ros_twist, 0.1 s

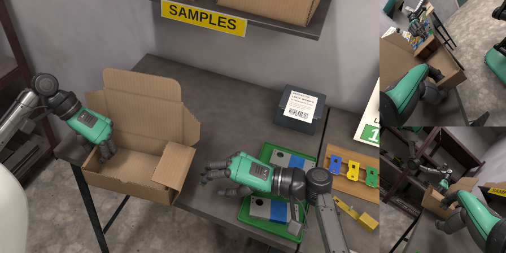R 507 -113 914, -5 64 -77, -8 76 64, 35, tips 15 22 124, 24 72 125, 6 72 125, -10 40 66, -22 39 60. L 482 186 883, 2 0 -100, -12 99 0, 5, tips 14 -36 123, 23 -56 123, 6 -56 123, -10 -43 54, -22 -42 51. Base. Camera 80 -227 1549, 64 27 -71, 42 -91 3

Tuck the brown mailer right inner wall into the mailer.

right_twist: {linear: {x: -0.011, y: 0.144, z: 0.025}, angular: {x: 0.01, y: -0.01, z: 0.04}}
right_gripper: {position: 0.035}
right_thumb: {thumb_x: 0.000, thumb_y: 0.000, thumb_z: 0.000}
right_index: {index_x: 0.000, index_y: 0.000, index_z: 0.000}
right_middle: {middle_x: 0.000, middle_y: 0.000, middle_z: 0.000}
right_ring: {ring_x: 0.000, ring_y: 0.000, ring_z: 0.000}
right_little: {little_x: 0.000, little_y: 0.000, little_z: 0.000}
left_twist: {linear: {x: 0.000, y: 0.000, z: 0.000}, angular: {x: 0.00, y: 0.00, z: 0.00}}
left_gripper: {position: 0.000}
left_thumb: {thumb_x: 0.000, thumb_y: 0.000, thumb_z: 0.000}
left_index: {index_x: 0.000, index_y: 0.000, index_z: 0.000}
left_middle: {middle_x: 0.000, middle_y: 0.000, middle_z: 0.000}
left_ring: {ring_x: 0.000, ring_y: 0.000, ring_z: 0.000}
left_little: {little_x: 0.000, little_y: 0.000, little_z: 0.000}
cmd_vel: {linear: {x: 0.000, y: 0.000}, angular: {z: 0.00}}
